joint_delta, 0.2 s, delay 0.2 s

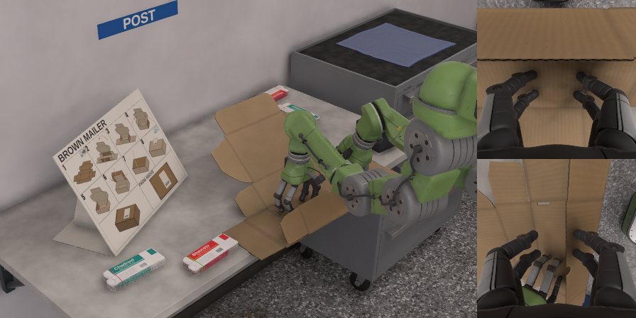R joints -21 -14 52 77 135 113 -18, 542 -63 79, 41 0 -91, -91 0 -41, 54, tips 18 -36 146, 18 34 146, -18 35 146, -18 -36 146. L joints -14 20 30 51 136 126 60, 582 69 18, 1 0 -100, 0 100 0, 60, tips 18 38 147, 18 -38 146, -18 -38 147, -18 38 146. Torso joints 746. Base. Camera -581 1275 1161, 65 -56 -51, -65 -76 0

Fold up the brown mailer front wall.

R475417535575468537499499t500500500i500499500m500496500r500500500 L500500492497505492501500t501500500i500500500m500501500r500500501 B500500500
